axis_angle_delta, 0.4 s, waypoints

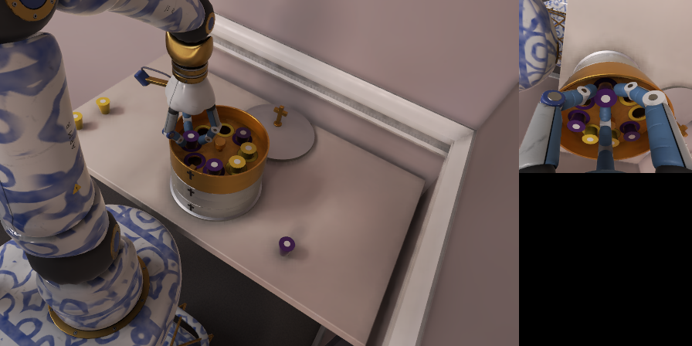R 366 46 140, 0 0 -100, 98 -20 0, 29, tips 0 -22 146, 20 11 147, -20 11 146. Base. Camera -44 -277 664, 60 23 -77, 51 -85 14

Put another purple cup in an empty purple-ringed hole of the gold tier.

position: 0.0 0.0 -0.5; gripper: 3.3; thumb: 0.0 -0.3 0.0; index: 0.3 0.1 0.0; middle: -0.1 0.1 0.0
base: 0.0 0.0 0.0
